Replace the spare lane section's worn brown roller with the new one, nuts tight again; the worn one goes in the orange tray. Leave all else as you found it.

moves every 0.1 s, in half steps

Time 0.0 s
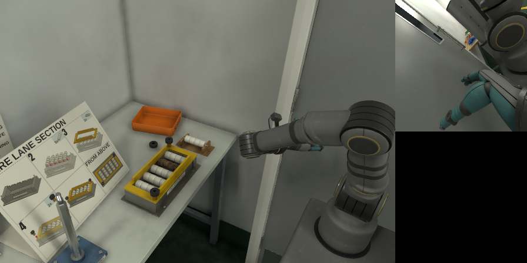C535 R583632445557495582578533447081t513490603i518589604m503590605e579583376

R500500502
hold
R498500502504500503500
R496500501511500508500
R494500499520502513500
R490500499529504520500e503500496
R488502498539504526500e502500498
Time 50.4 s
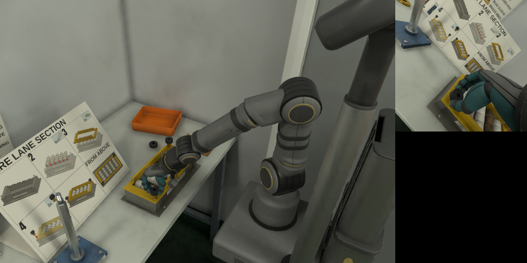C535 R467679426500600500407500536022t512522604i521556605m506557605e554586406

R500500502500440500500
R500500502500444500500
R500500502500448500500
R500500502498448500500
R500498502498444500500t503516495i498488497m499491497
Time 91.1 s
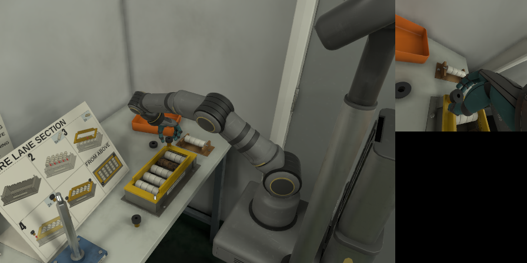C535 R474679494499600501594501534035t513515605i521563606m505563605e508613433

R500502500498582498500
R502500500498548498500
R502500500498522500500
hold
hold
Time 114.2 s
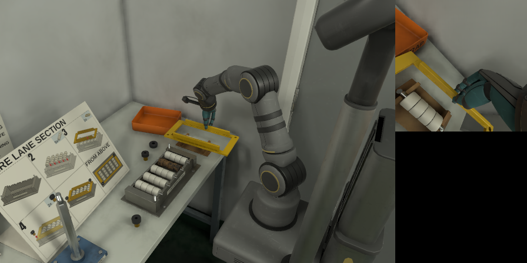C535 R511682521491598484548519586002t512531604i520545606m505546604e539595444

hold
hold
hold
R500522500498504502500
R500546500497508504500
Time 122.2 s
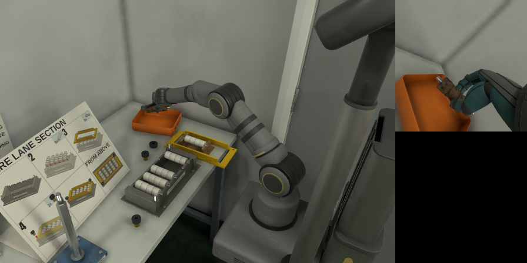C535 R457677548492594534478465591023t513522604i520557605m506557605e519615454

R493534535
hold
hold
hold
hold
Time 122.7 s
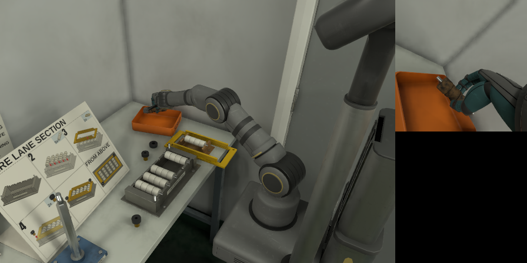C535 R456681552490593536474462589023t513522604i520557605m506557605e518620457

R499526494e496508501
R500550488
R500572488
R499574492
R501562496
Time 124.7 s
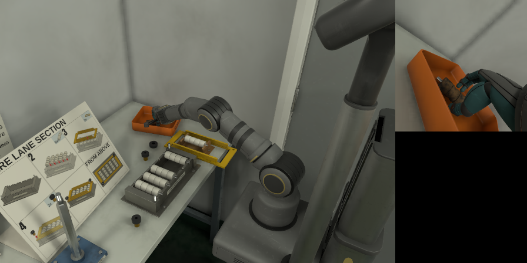C535 R456697550489593536474462589039t513514604i521565605m506565606e512627456

Rm499501499
hold
Ri499500500
hold
R500498500
R500482500
R500454500t500498501
R507420497500504500500t500499500
R518396488498510500500
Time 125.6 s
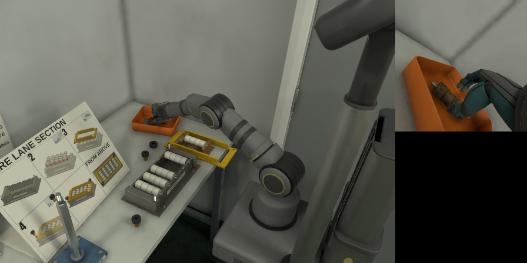C535 R456691550490593536475462589041t513512605i520565605m505565605e514623455

R539402465498522500500t500501500
R568432435496536497500
R594468408498550498500
R608492396498560498500e517430426
R614504393500566498500e517444436
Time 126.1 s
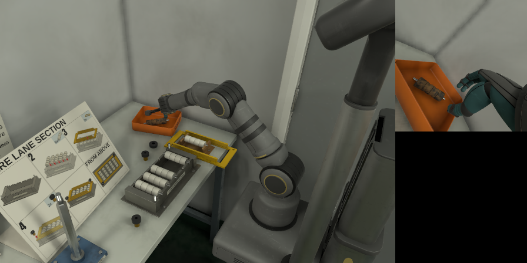C535 R470678537499593536498464593040t513513605i520565605m505565605e519606444

R616510393503568496500e518456446
R614512393505564497500
R609514398507558497500
R593520414507548497500
R567532441505534497500
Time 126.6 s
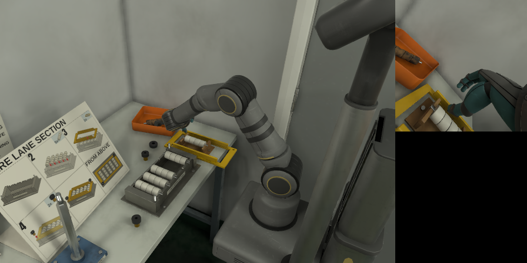C535 R493680516515592536536461584040t513513605i520565605m505565605e523598434

R539534465502522498500
R518526484
hold
hold
hold
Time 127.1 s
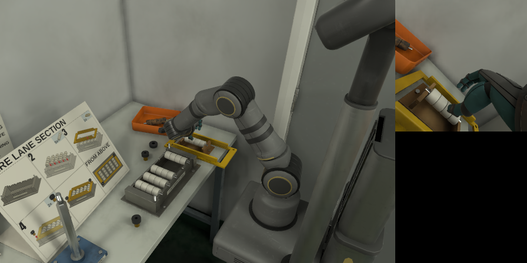C535 R498685512519591536544459580040t513513605i520565605m505565605e522599433

hold
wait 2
R502516502t500503500i500499500
R503534505500498498500t501510498i500495499m500496499
R505546505t500503500i500498500m500499500
R503546505t501511498i500494499m500494499
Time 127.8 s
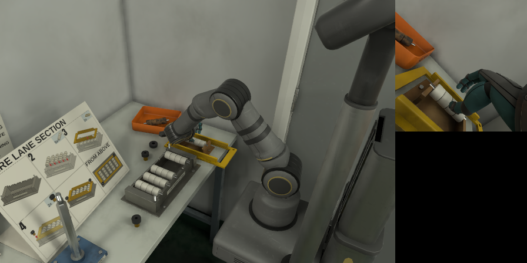C535 R499690512520591536543459580032t513519604i520562605m505563604e519601434

R502540502500498500500t499497501i500501501m500500501
R502532502i500501500
R502522500t499494501
hold
hold
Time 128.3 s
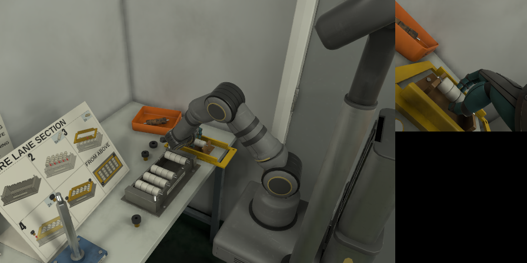C535 R499695512519591536543459581035t512515605i520563605m505563605e516604435

hold
Rt500505500i500498500m500497500
Rt500507500i500496500m500495500
Ri500496500m500495500
Rt500506500i500496500m500495500
Rt500500499i500496500m500499500
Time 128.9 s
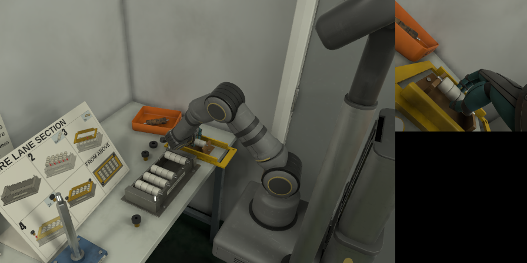C535 R499695512519591536543459581026t512520605i520559605m505559606e516604435

Rt501506499i500498500m500497499
Rt501515495i499495498m500493497
Rt502524492i499491497m500489496
R500496502t502525491i499489497m500489495
R500484502m499488496
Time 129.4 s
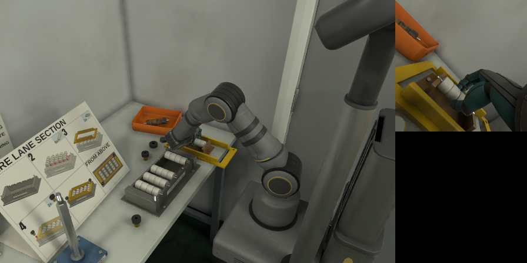C535 R499695512519591536542459581023t513522604i520558605m506558605e516604435

R500466502
R500438502498500502500
R499418496495500503500
R486410474491500507500
R468418443487502508500
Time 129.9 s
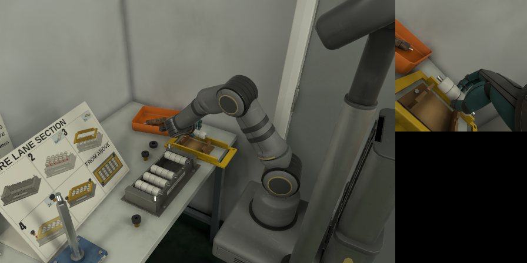C535 R498681510517593533543462582023t513523604i520558605m505558605e523598432

R448444410480502509500
R435470388478502511500
R429490377476500511500
R425498372476500513500
R427502373476502511500
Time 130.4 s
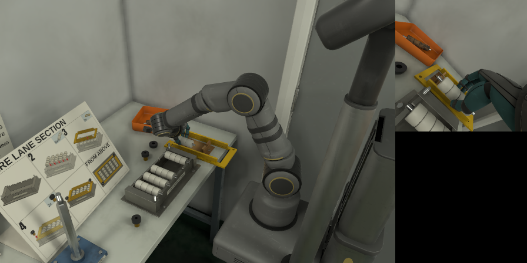C535 R484676486510598519546479586023t513523604i520558605m505558605e529593426

R432508379479502509500
R447524406483502508500
R464538438
R484534469493500503500
hold
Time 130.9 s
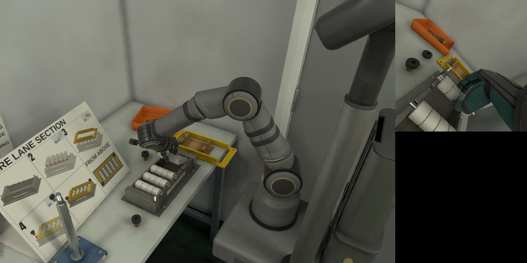C535 R475682470506599510548489587023t513523604i520558605m505558605e525595423

hold
hold
hold
R502514502500498500500
R502528502500496500500
R502536500
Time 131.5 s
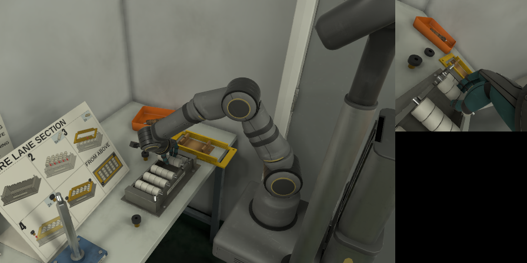C535 R476685470505599509546489588023t513523604i520558605m505558605e525595423

R502534500
R502528500
R502526502
R500518502
hold
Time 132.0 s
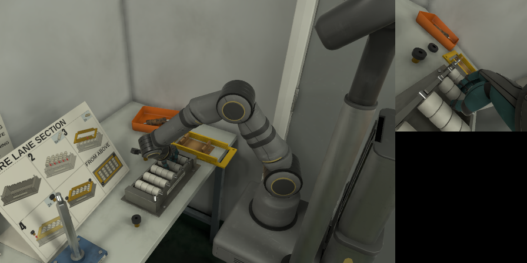C535 R476690470505599509546489588023t513523604i520558605m505558605e522597423

hold
hold
Rt501512497i499494499m500494498
Rt501500500i500499500m500499500
R502500502t500499500i500501500m500501500
R502494502t500499500i500502500m500502500
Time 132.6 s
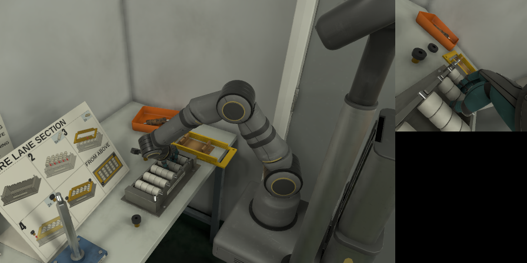C535 R476690470505599510546489588026t513520605i520559605m505558605e522597423

R500472502t500499500i500503500m500503500
R503448505
R513428520498500502500i500501500
R528426542496500501500t500498500i500499500
R548446572493500503500
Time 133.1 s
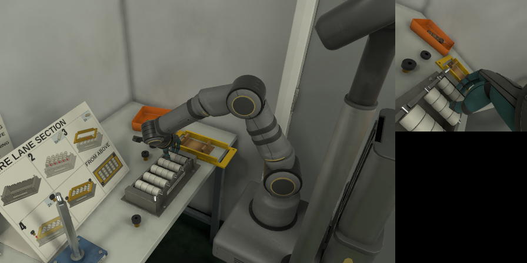C535 R478679474504600508546491588030t513519604i520561605m505561606e528593423

R565472594493500503500
R576492608491500505500
R579500612491500505500
R579502614491502505500
R579502614491502505500
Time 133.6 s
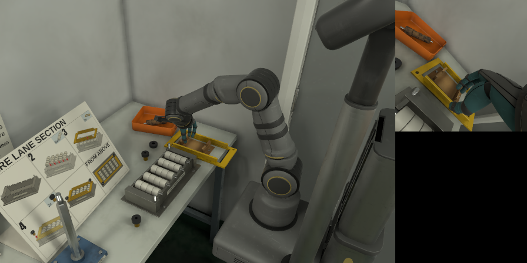C535 R493677496501600502547498588030t513518604i520560605m505561606e535590428

R579502614491502507500
R579502612491500507500
R576512608491500505500
R567524596493500503500
R549538570495500503500
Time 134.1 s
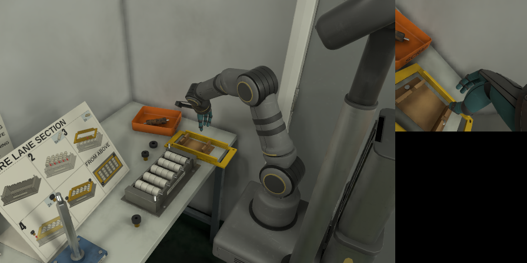C535 R509680518498600495547505588030t513518604i520560605m505561606e536592437

R529546540e493518537
R510536516
R503520505500500500500
R500506500
hold
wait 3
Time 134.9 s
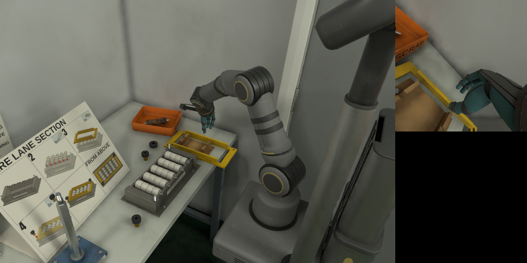C535 R511685521497600494547506588030t513518604i520560605m505561606e535595441

R500518500t500505500i500495500m500494500
R498538500
R498552500t500505500i500495500
R498554502t500504499i500498499m500498499
R500546500500500502500t501511497i500495499m500495498
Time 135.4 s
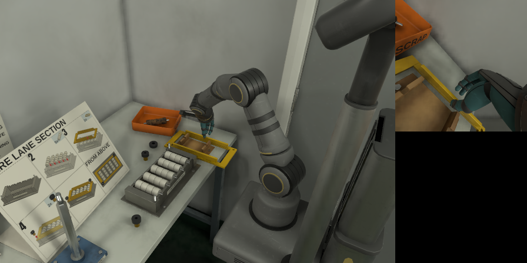C535 R511693521497600494547507588019t513524604i520555605m505555605e532597443

R500538500t500501500i500499500m500498500
R500522500t501508498i499496499m500495498
Rt499495502i500502501m500502501
hold
hold
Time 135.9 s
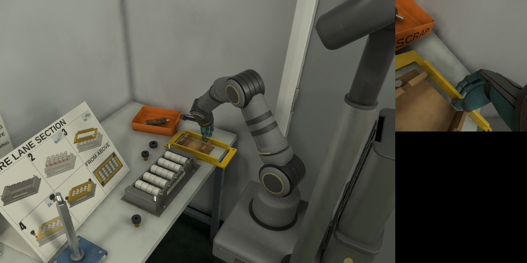C535 R511697521496600494547507588016t513525605i520554605m505554605e530599445

R500500500
Rt500499500
Rt500507500i500494500m500495500
hold
Ri500494500m500495500
Rt500506500i500494500m500495500
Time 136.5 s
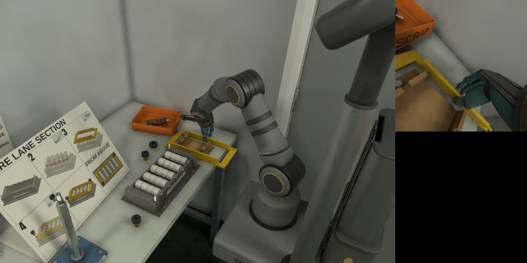C535 R511697521496600494547507588007t512530605i520549606m505550605e530599445

Rt500506500m500495500
Rt500502499i500498499m500499499
Rt502518492i498490496m500492496
Rt505533480i496483491m499485490
Rt507542471i495477488m499480487
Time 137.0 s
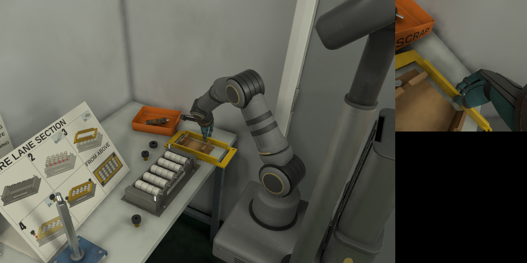C535 R511697521497600494547507588002t513533604i521547606m506548605e530599445

Rt507540472
R502498502496500501500i494477488
R501494504487500506500
R501482504482500510500
R501462504
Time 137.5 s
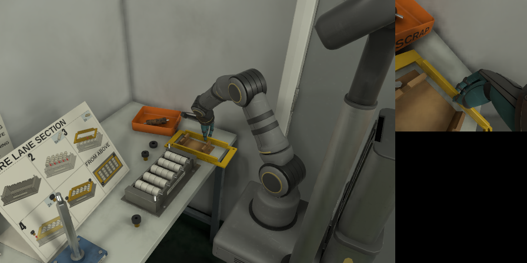C535 R511696521493599488547514587002t512533604i520547605m505547604e532599447

R500438500
R500416500498500502500
R493400493498494500500
R484398484500484500500
R466414467502470500500
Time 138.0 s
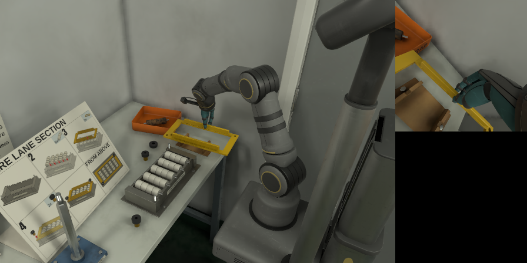C535 R509679519493599487542515589002t512532604i520546605m504547604e538594442

R445442446502458500500t507541471m499481489
R431470430502446500500
R426488425502440500500
R428496427504438501500
R431498432502438500500
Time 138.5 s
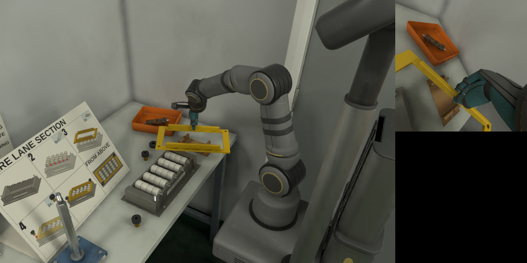C535 R496674505499599488505512599002t512532604i521546605m506547605e543589432

R435498434502436498500
R437498434500436498500
R436498436500436498500
R436498436498436498500
R436498436496436497500
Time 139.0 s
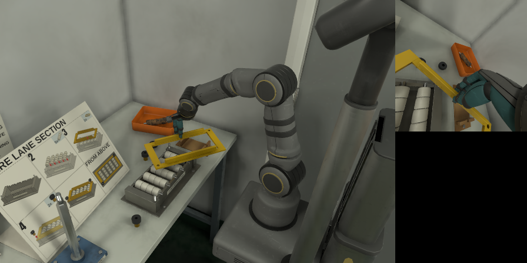C535 R482674492505599491460511591002t512532604i521546605m506547605e545587428

R435498434496436497500
R433498432494438497500
R427496429494438497500
R426498425494440497500
R422498422494442497500
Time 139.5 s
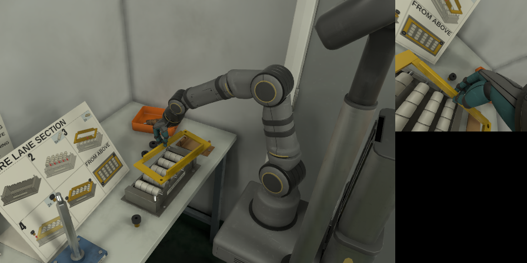C535 R468674477512599492425514564002t512532604i521546605m506547605e544588429

R428502427494452497500
R440508439494466499500
R460512458496480499500
Rt509541470
hold
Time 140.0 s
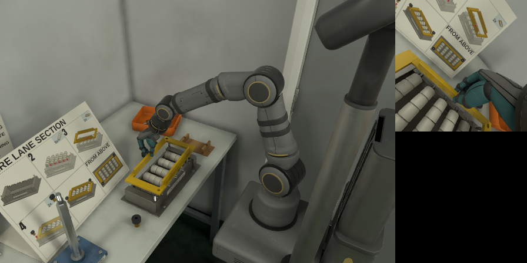C535 R458676467514599493413516547002t512532604i521546605m506548605e540590431

hold
hold
hold
R500498502498500498500
R500500502499502496500
R500504502499506494500
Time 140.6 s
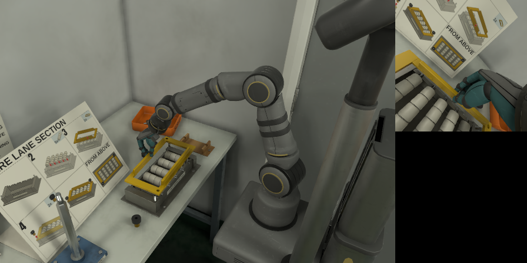C535 R458676467515599492414517548002t513532604i521546605m506547605e539590431

R500508502499510492500
R498512500499512490500
R498510500499510490500
hold
hold
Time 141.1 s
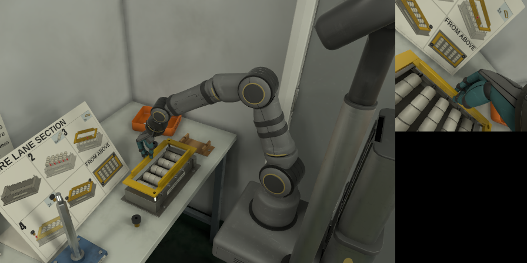C535 R458678467519598491418521553002t513532604i521546605m506547605e536591431

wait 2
R502504500
R502510500
R502514500
R500516500498500500500
R500516500
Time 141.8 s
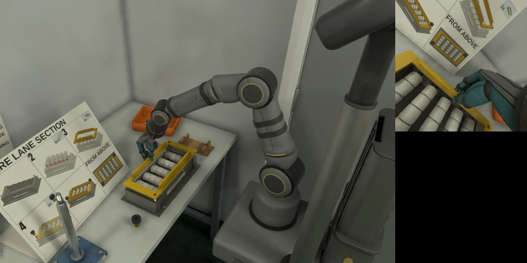C535 R458681467519598491418521553002t513532604i521546605m506547605e535591432

R500518500
R502520500498500498500
R500520500
R500514500
hold
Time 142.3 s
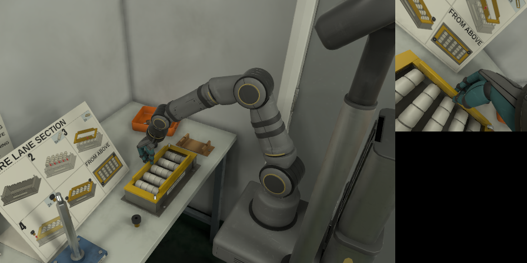C535 R458685466520598490418522553002t513532604i521546605m506548605e534592433

hold
hold
R502500500500500500500t504524489i497489495m499490495
Rt500499500i500499500m500499500
R502498500i500501500m500501500
R500492502t500499500i500502500m500502500
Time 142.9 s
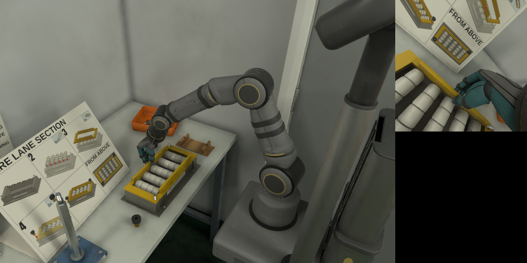C535 R458685466519598490418521553006t512530605i521547606m506548605e534592433

R499474504500498500500t500499500i500502500m500502500
R497452510500492502500t500498500i500502500m500503500
R489446535499474510500t500492499i500508500m500508500
R481454562498452516500t500487499i499513500m500513500
R473474591499430522500t500487499i499513499m500513500e517532595
